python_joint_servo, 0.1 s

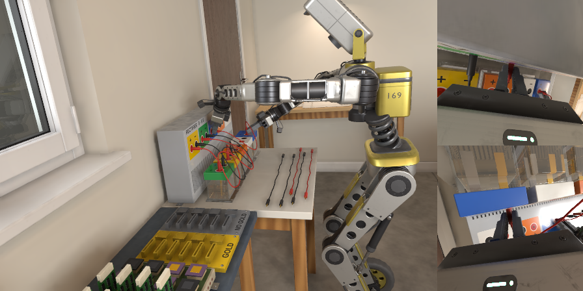R joints 61 67 -87 111 4 -20 74, 541 -225 137, 82 39 -42, -43 90 0, 11. L joints 95 20 -99 69 93 -50 -125, 629 27 213, 42 -38 -82, 0 -91 42, 11. Torso joints 371. Base. Camera 144 1418 579, 31 -91 -29, -95 -29 -11
right.servo_j([1.070, 1.172, -1.520, 1.929, 0.074, -0.357, 1.295])
right.gripper.move(0.011)
left.servo_j([1.665, 0.356, -1.732, 1.209, 1.626, -0.881, -2.174])
left.gripper.move(0.011)
torso.move(0.371)
base.move(0.000, 0.000, 0.000)

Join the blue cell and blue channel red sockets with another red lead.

right.servo_j([1.085, 1.175, -1.529, 1.935, 0.092, -0.364, 1.283])
right.gripper.move(0.000)
left.servo_j([1.668, 0.362, -1.736, 1.226, 1.616, -0.877, -2.159])
left.gripper.move(0.000)
